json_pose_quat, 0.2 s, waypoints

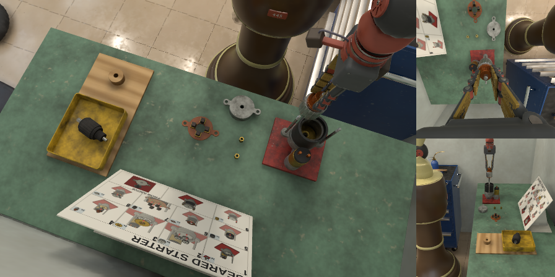R 559 109 1163, 0 -1 -100, -100 9 0, 27. Base. Camera 871 -75 1741, -27 -5 -96, -23 97 1
{"arm": {"position": [0.559, 0.109, 1.163], "rotation": [0.002, 0.676, -0.737, 0.005], "gripper": 0.027}, "base": [0.000, 0.000, 0.000]}

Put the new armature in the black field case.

{"arm": {"position": [0.564, 0.145, 1.159], "rotation": [-0.001, 0.676, -0.737, 0.003], "gripper": 0.000}}
